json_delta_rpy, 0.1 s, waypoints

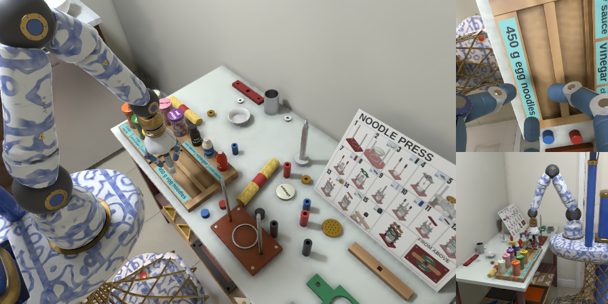R 350 58 108, 0 0 -100, 73 -68 0, 38, tips 0 -27 146, 23 14 146, -23 13 146. Base. Camera 167 -579 878, 34 54 -77, 77 -63 -10

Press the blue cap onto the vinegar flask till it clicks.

{"arm": {"position": {"x": -4.6, "y": -99.9, "z": -30.0}, "rotation": {"roll": -0.2, "pitch": -0.1, "yaw": 0.5}, "thumb": {"thumb_x": 0.0, "thumb_y": 0.0, "thumb_z": -0.5}, "index": {"index_x": 0.2, "index_y": 0.3, "index_z": 0.1}, "middle": {"middle_x": 0.4, "middle_y": 0.4, "middle_z": 0.1}}, "base": {"forward": -0.5, "left": 0.2, "turn_left": 0.0}}
